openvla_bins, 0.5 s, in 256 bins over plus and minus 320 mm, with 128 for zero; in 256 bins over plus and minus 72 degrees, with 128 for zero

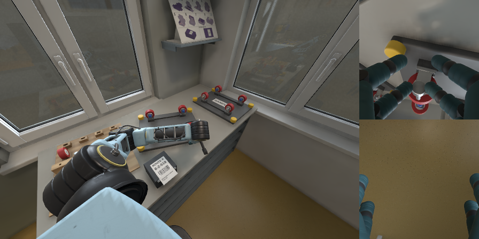R 328 676 278, 0 75 66, 57 -54 62, 112, tips 19 -66 131, 19 66 131, -19 66 131, -19 -66 131. L 93 98 654, 8 25 97, -94 35 -1, 26, tips 18 21 131, 19 -21 131, -19 -15 130, -19 15 130. Base. Head 44 41. Camera 1266, 0 -76 -65

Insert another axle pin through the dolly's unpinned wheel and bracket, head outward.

128 128 128 128 128 128 255 128 128 128 128 128 128 128 128 128 128 128 128 128 133 133 128 128 128 61 128 128 128 128 128 128 128 128 128 128 128 128 128 128 128 128 128
